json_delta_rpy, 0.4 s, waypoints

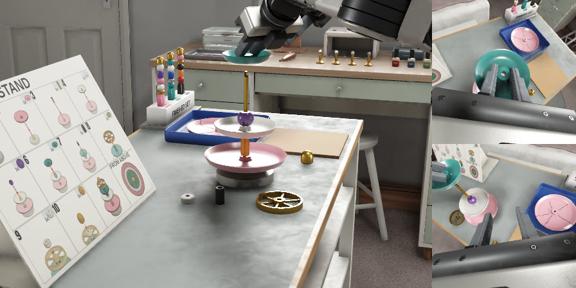R 505 -296 270, 64 42 -64, 55 -84 0, 42. L 554 -100 267, 50 -57 -65, -75 -66 0, 23. Base. Camera 352 1195 484, 19 -94 -30, -98 -20 0

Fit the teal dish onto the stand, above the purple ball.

{"right": {"position": {"x": -0.1, "y": 0.2, "z": 0.2}}, "left": {"position": {"x": 0.8, "y": -2.2, "z": -11.9}, "rotation": {"roll": -0.2, "pitch": -0.2, "yaw": 0.1}, "grip": 0.11}, "base": {"forward": -0.2, "left": 0.0, "turn_left": 0.0}}
